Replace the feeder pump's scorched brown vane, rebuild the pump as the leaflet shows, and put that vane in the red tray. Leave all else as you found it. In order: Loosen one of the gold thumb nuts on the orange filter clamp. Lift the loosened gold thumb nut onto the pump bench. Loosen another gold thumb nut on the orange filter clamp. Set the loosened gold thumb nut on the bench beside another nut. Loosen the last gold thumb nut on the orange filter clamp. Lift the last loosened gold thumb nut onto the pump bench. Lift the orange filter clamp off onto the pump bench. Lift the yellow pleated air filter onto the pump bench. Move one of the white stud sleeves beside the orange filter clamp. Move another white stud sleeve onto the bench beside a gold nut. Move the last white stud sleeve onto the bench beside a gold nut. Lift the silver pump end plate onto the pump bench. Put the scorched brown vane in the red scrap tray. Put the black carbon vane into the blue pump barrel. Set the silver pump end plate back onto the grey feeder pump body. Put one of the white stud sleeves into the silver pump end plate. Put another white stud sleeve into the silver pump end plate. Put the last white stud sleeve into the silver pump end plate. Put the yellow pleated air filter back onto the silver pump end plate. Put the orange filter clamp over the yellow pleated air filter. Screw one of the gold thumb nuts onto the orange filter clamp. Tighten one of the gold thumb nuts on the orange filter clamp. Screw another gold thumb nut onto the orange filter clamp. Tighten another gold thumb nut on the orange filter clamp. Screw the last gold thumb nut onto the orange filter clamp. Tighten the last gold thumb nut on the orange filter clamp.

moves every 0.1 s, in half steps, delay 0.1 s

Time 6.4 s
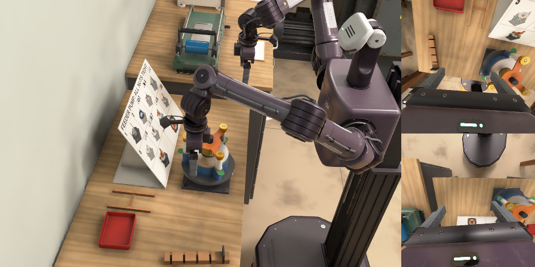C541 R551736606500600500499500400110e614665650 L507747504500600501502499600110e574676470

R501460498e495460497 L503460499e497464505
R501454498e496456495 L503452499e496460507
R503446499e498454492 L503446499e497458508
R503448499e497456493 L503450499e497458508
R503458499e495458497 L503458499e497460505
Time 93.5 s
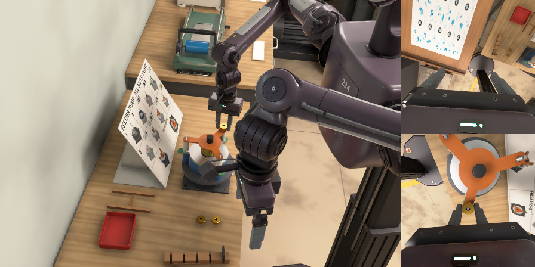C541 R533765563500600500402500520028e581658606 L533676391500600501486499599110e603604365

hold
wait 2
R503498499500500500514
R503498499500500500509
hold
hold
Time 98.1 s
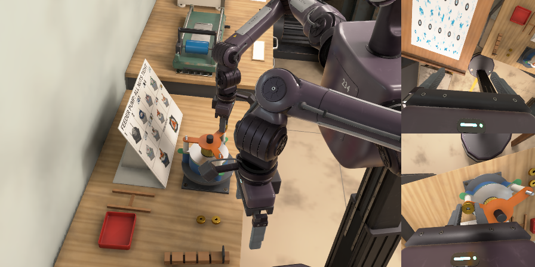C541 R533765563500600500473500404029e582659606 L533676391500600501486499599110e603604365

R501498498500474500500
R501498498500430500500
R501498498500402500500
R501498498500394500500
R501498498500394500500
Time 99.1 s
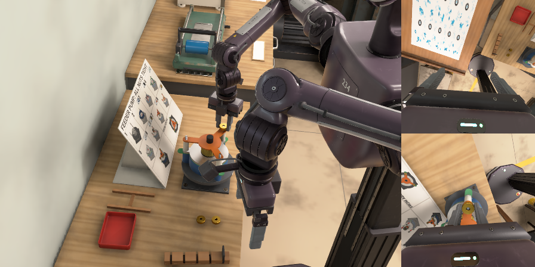C541 R533765564500600500594500465029e582659606 L533676391500600501486499599110e603604365

R501498498500392500500
R501498498500392500500
R503498499500394500500
R503498499500394500500
R503498499500392500500
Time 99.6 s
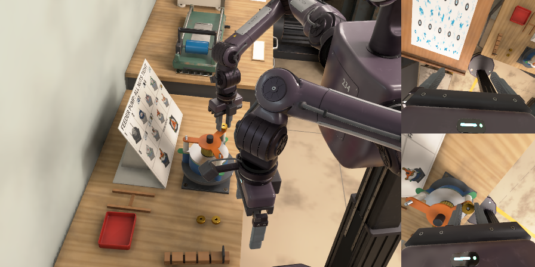C541 R533765563500600500578500562029e582659606 L533676391500600501486500599110e603604365

R503498499500392500500
R503498499500394500500
R503498499500394500500
R503498499500392500500
R503498499500392500500
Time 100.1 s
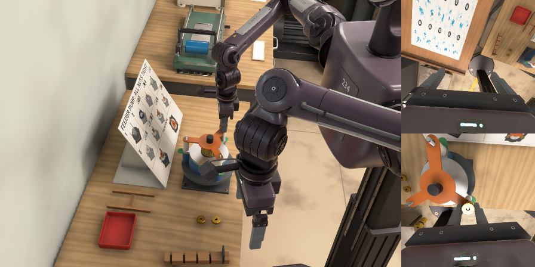C541 R533765563500600500487500599029e582659606 L533676391500600501486499599110e603604365

R503498499500394500500
R503498499500394500500
R503498499500392500500
R503498499500392500500
R503498499500418500500
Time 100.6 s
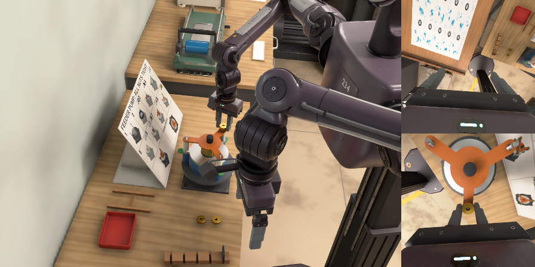C541 R533765563500600500408500539029e582659606 L533676391500600501486499599110e603604365

R503498499500462500500
R503498499500490500500
hold
hold
R503498499500500500515
R503498499500500500509
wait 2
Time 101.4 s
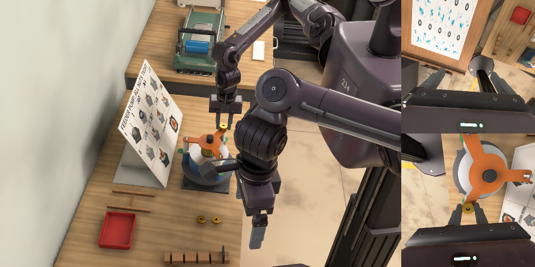C541 R533765563500600500400500502029e582659606 L533676391500600501486499599110e603604365

hold
hold
R501498498500524500500
R501498498500568500500
R503500499500598500500
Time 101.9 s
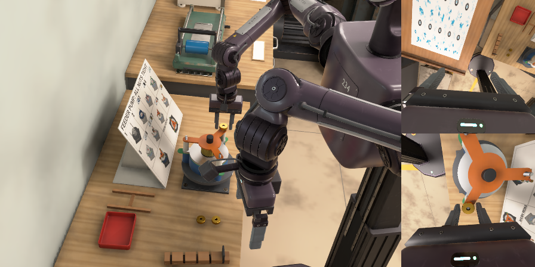C541 R533765563500600500401500510038e582659606 L533676391500600501486499599110e603604365

R503500499500606500500
R503498499500608500500
R503498499500608500500
R503498499500606500500
R501498498500606500500
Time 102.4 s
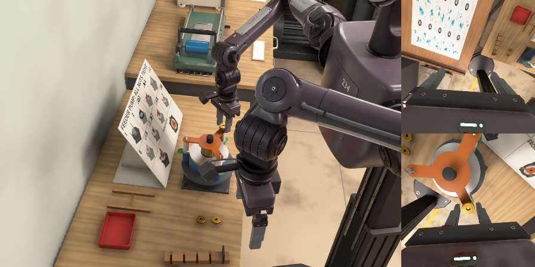C541 R533765563500600500454500589038e582659606 L533676391500600501486499599110e603604365

R501498498500606500500
R503500499500608500500
R503498499500608500500
R503498499501606498500
R503498499501606498500
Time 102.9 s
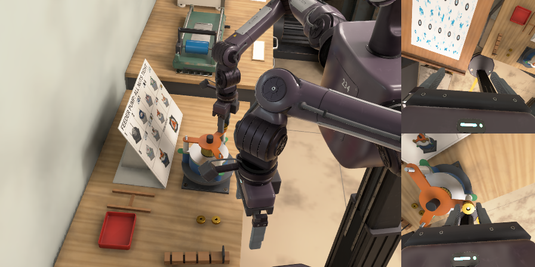C541 R533765563500600499553501585038e582659606 L533676391500600501486499599110e603604365

R503500499502606501500
R503500499502608501500
R500498500500608500500
R502498501500606500500
R503498499500606500500
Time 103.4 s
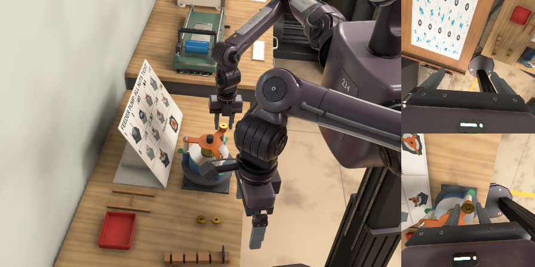C541 R533765563500600500600500498038e582659606 L533676391500600501486499599110e603604365

R503498499500608500500
R503498499500608500500
R503498499500606500500
R503500499500606500500
R503500499500606500500
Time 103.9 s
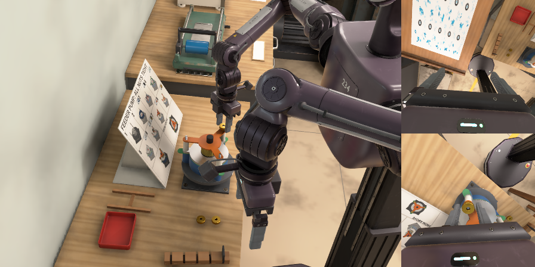C541 R533765564500600500550500413038e582659606 L533676391500600501486499599110e603604365

R501498498500608500500e491500499
R501498498500582500500
R500498500500540500500
hold
hold
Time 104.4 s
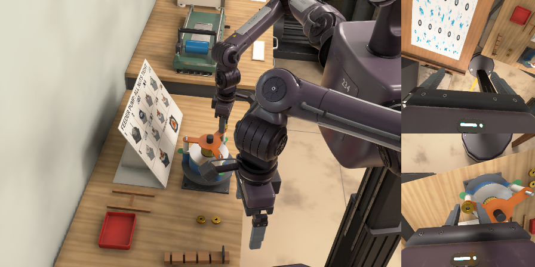C541 R533765564500600500473500404038e581659606 L533676391500600501486499599110e603604365

R503498499499498502462
hold
R503498499
hold
hold
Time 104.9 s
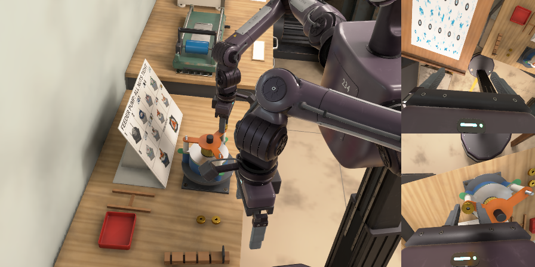C541 R533765563500600500473500404038e582658606 L533676391500600501486499599110e603604365

hold
R503498499500492500500
R503498499500454500500
R503498499500414500500
R503498499500398500500
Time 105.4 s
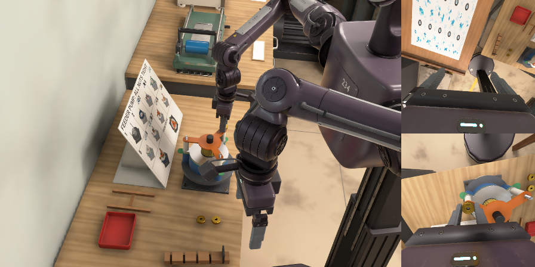C541 R533765563500600500489500401029e582658606 L533676391500600501486499599110e603604365

R503498499500394500500
R503498499500392500500
R503498499500392500500
R503498499500394500500
R503498499500394500500
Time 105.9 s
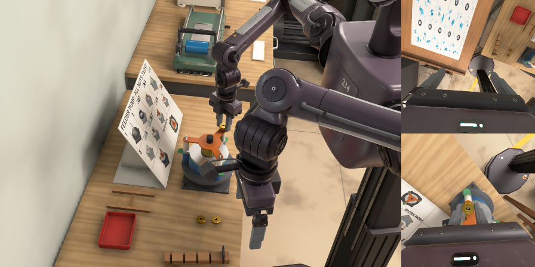C541 R533765563500600500579500438029e582659606 L533676391500600501486499599110e603604365

R503498499499392502500
R503498499499392502500
R503498499500392500500
R501498498500392500500
R501498498499394502500
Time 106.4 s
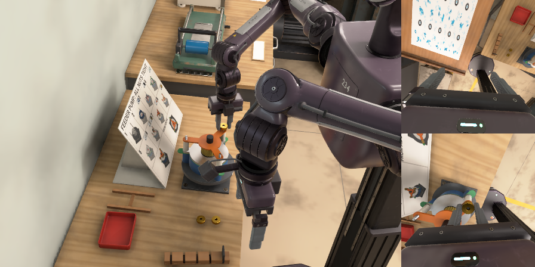C541 R533765563500600500593500536029e582659606 L533676391500600501486499599110e603604365

R503498499499394502500
R503498499500392500500
R503498499500392500500
R501498498499392502500
R501498498499394502500
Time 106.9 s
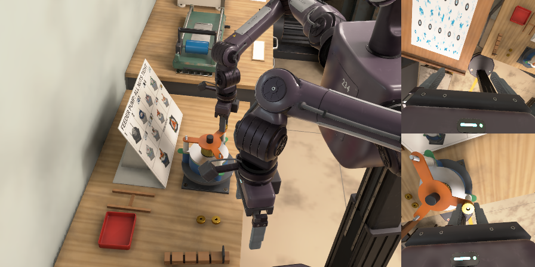C541 R533765563501600500517500599029e582659606 L533676391500600501486499599110e603604365

R501498498500394500500
R501498498500394500500
R501498498497394501500
R503498499498392499500
R503498499500392500500
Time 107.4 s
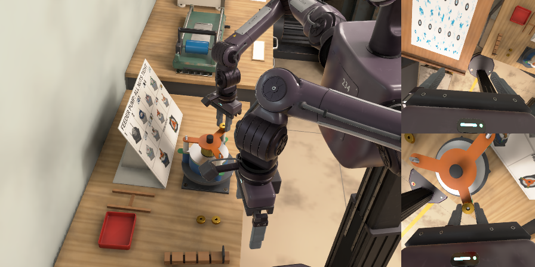C541 R533765563500600500425500566029e582659606 L533676391500600501486500599110e603604365

R501498498500400500500
R503492499500440500500
R503488499499480502500
R503490499
hold
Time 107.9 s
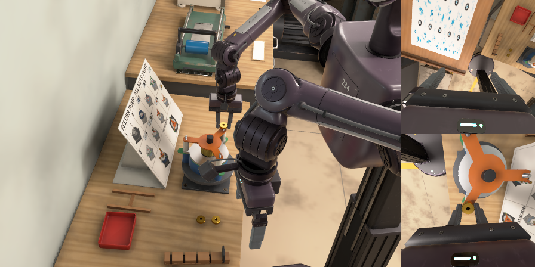C541 R533763563500600500400500502029e582658606 L533676391500600501486500599110e603604365

hold
hold
R502482501
R502466504500504500500
R506468516501520498500
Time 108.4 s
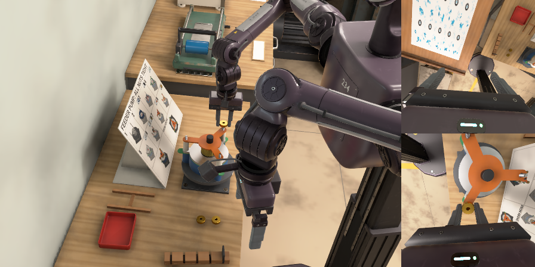C541 R533761564500600500400500503029e582657606 L533676391500600501486499599110e603604365

R510482533501542498500
R512504547500566500500
R513524559500584500500
R513540564500594500500
R513552564502596501500
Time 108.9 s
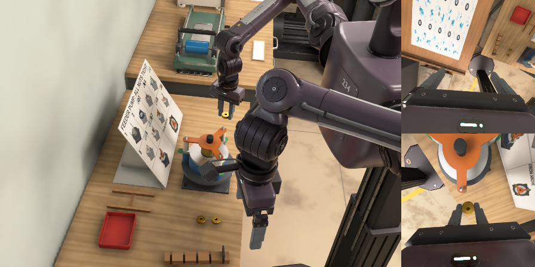C541 R535761576501600500418501557029e587650607 L533676391500600501486499599110e603604365

R514564562502594501500
R515574558502592501500
R513584552502582501500
R511590545502568501500
R509592537502550501500
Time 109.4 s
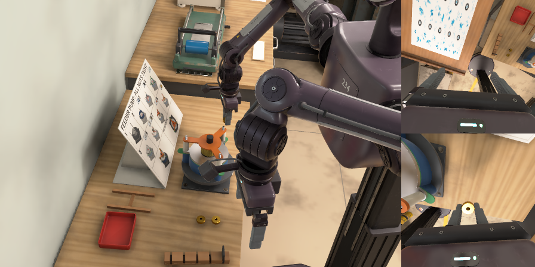C541 R538782592501600500489500599029e585655607 L533676391500600501486499599110e603604365

R507592526500534500500e474564485
R506582513500518500500
R501564503
R506544499502500501500
R503524499
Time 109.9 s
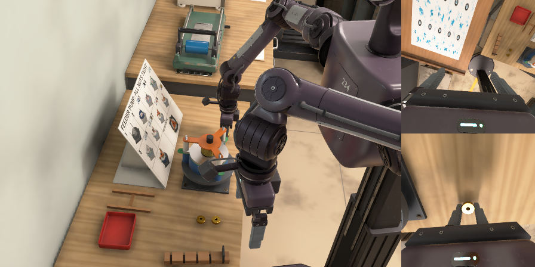C541 R539805597501600499512500599029e579671603 L533676391500600501486500599110e603604365

R503508499
hold
hold
hold
R501500498500500500514
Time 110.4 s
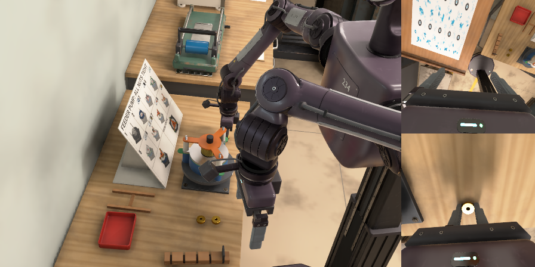C541 R539807597501600500512500599029e579674602 L533676391500600501486499599110e603604365

R501500498500500500513
hold
hold
R501498498
hold
R501488498
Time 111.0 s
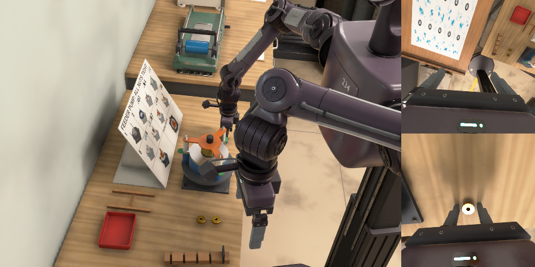C541 R539807597501600500512500599042e578674602 L533676391500600501486500599110e603604365

R503470499
R501448498
R501426496
R501410491
R499402487
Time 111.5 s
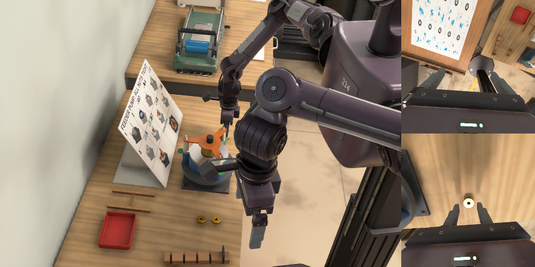C541 R539797597500600500512500599042e581665605 L533676391500600500486500599110e603604365

R493402478
R490404467
R487410458
R485416450
R480426439
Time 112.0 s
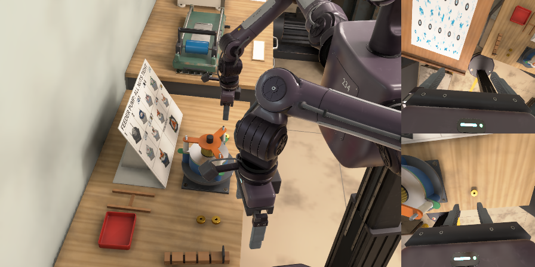C541 R536770590500600500512500599042e588649607 L533676391500600500486500599110e603604365

R477436427
R473450417
R469464412
R469480410
R469494405
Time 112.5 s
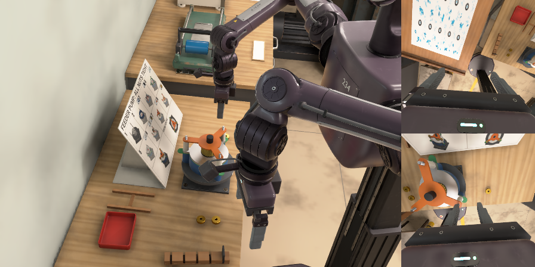C541 R529755570500600500512500599042e584653606 L533676391500600500486500599110e603604365

R470508411
R475520421e438562466
R483530443
R493538471
R501540491
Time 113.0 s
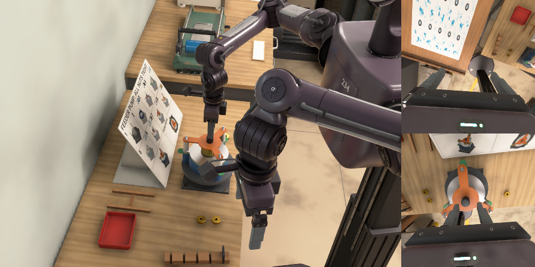C541 R521758548501600500511500599042e569670599 L533676391500600501486499599110e603604365

R503534499
R503522499
hold
hold
hold
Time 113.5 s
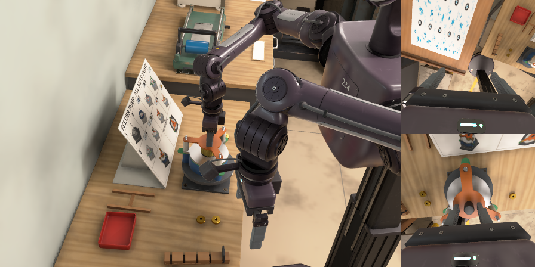C541 R521766546501600500512500599042e568674598 L533676391500600501486499599110e603604365

hold
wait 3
R503500499500500500460
R503500499500500500460
R503498499500500500460
hold
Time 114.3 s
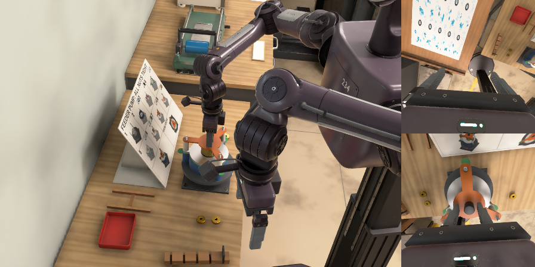C541 R521766546501600500512500599042e568674598 L533676391500600501486499599110e603604365

R502498501499500502471
R501498498499500502500
R501492498
R501478498
R501468498
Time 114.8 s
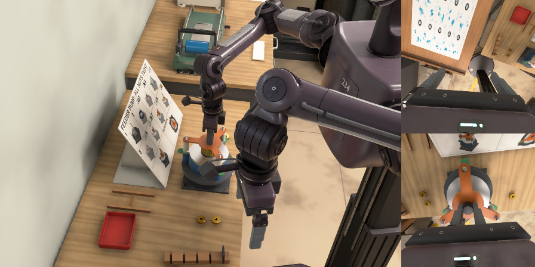C541 R521765547500600500512500599022e568673598 L533676391500600501486499599110e603604365

R501468498
R502476497
hold
R503496499
hold
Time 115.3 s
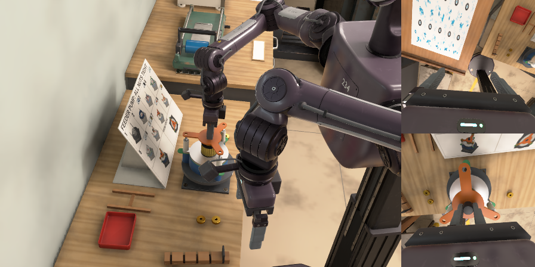C541 R521759546500600500512500599022e568671599 L533676391500600501486499599110e603604365

R502498501
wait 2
R499484490
R492474476e473498487
R478478450e448500473
R469490424e427506454
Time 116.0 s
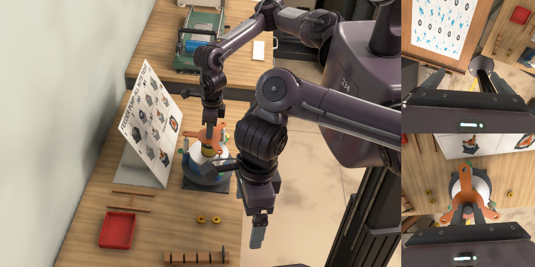C541 R520756544500600500512500599022e566671598 L533676391500600501486500599110e603604365

R463506411e417506440
R460518409e415502429
R462528410e422498426
R464534414e428492421
R466542417e435492416
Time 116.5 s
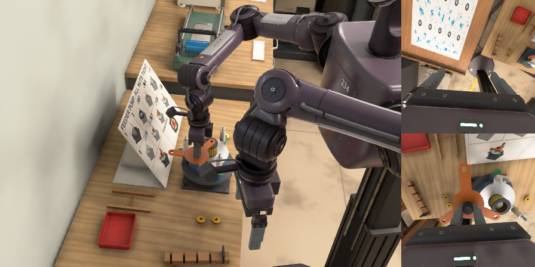C541 R509760521501600500512500599022e545672581 L533676391500600501486500599110e603604365

R467548420e448508412
R469558424e462528412
R472566431
R474574437
R478580447
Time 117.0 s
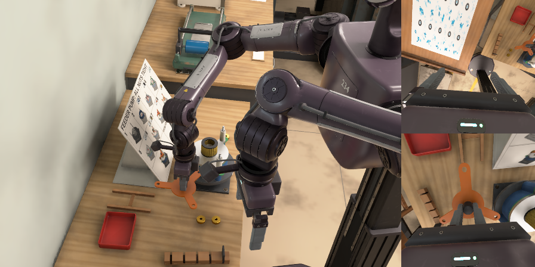C541 R499775499501600500512500599022e532676557 L533676391500600501486499599110e604604365

R484588458
R491592470
R497582483
R501566496
R503544502
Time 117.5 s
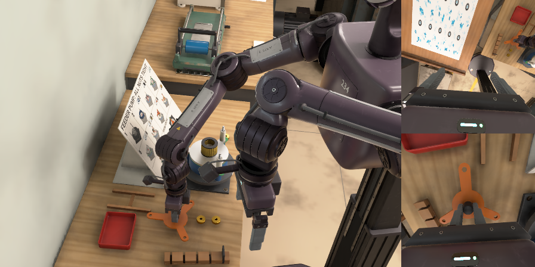C541 R494799488501600500512500599022e533688536 L533676391500600501486499599110e604604365

R505524503499500502500
R504510505
hold
R503500502
hold
